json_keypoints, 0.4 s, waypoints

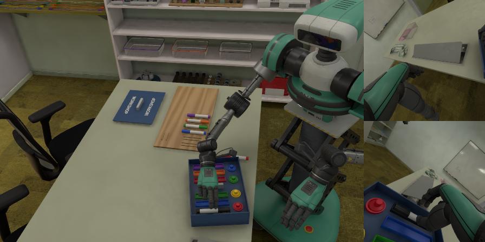R 654 11 101, 26 32 -91, 58 70 41, 28, tips 15 26 125, 23 68 126, 7 68 125, -10 41 63, -22 40 58. L 552 294 246, 1 0 -100, -100 0 -1, 96, tips 15 12 123, 21 -106 124, 4 -106 125, -13 -107 122, -28 -104 102. Base. Camera 1216 642 1196, -45 -63 -63, -78 62 -6
{"right": {"points": [622.4, -27.0, 210.1, 639.9, -5.9, 90.9, 667.4, 27.6, 110.4], "thumb": [14.8, 25.5, 124.7], "index": [23.4, 68.0, 125.5], "middle": [6.6, 68.2, 125.2], "ring": [-10.2, 41.1, 63.1], "little": [-21.9, 39.6, 57.7]}, "left": {"points": [550.8, 294.4, 365.6, 494.0, 294.1, 245.0, 610.0, 294.0, 246.2], "thumb": [15.1, 12.0, 123.1], "index": [21.1, -105.7, 124.2], "middle": [4.0, -106.2, 125.3], "ring": [-12.5, -106.9, 121.5], "little": [-28.1, -104.4, 102.2]}, "base": [0.0, 0.0, 0.000]}

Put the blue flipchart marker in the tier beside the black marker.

{"right": {"points": [586.1, -88.1, 234.4, 599.6, -71.8, 113.8, 629.3, -37.4, 131.7], "thumb": [14.9, 24.8, 124.7], "index": [23.3, 68.4, 125.5], "middle": [6.6, 68.8, 125.4], "ring": [-10.2, 41.2, 65.4], "little": [-21.5, 39.5, 58.3]}, "left": {"points": [550.4, 294.1, 365.9, 493.7, 293.8, 245.3, 609.7, 293.7, 246.6]}, "base": [0.1, 0.0, 0.000]}
